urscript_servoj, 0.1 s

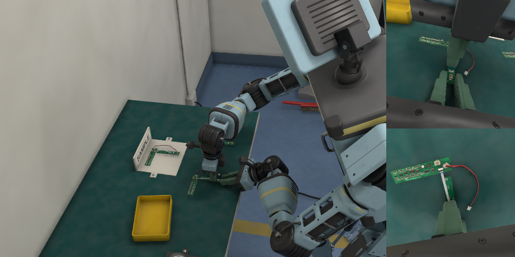R joints 67 25 -61 96 -129 100 74, 471 -125 20, 2 -2 -100, -28 -96 1, 0. L joints 61 6 -93 99 -19 -76 -98, 430 -112 15, 82 -29 -49, -34 -94 0, 15. Torso joints 458. Base. Camera 469 1048 1289, 4 -75 -66, -100 3 -8
servoj([1.1770, 0.4345, -1.0693, 1.6841, -2.2571, 1.7497, 1.2903]) # right
rq_move(255) # right
servoj([1.0588, 0.1043, -1.6217, 1.7226, -0.3373, -1.3334, -1.7140]) # left
rq_move(221) # left
set_torso([0.458])
set_base([0.000, 0.000, 0.0000])

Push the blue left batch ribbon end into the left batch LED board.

rq_move(255) # left
set_base([0.000, 0.000, 0.0003])
